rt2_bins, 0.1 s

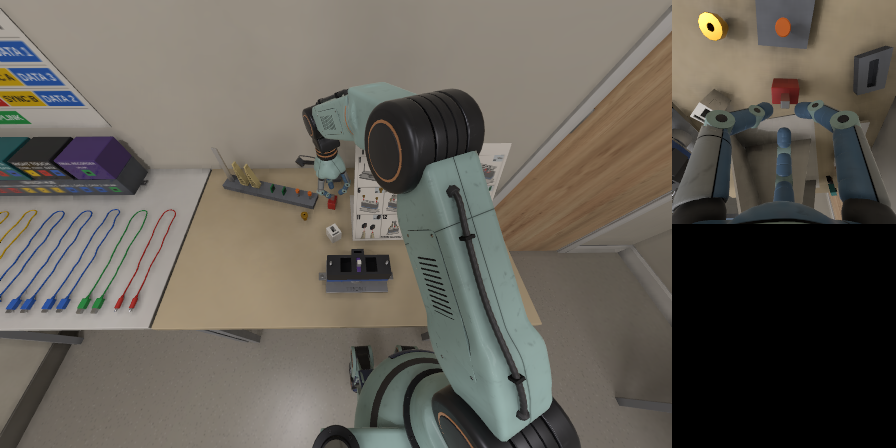R 537 218 84, -4 -10 -99, 75 -66 4, 30, tips 0 -23 146, 20 11 147, -20 12 147. Base. Head 0 58. Camera 41 210 666, 53 0 -85, 0 -100 0

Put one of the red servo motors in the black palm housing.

0 128 128 128 128 127 128 201 128 128 128 128 128 128 128 128 128 128 128 128 128 128
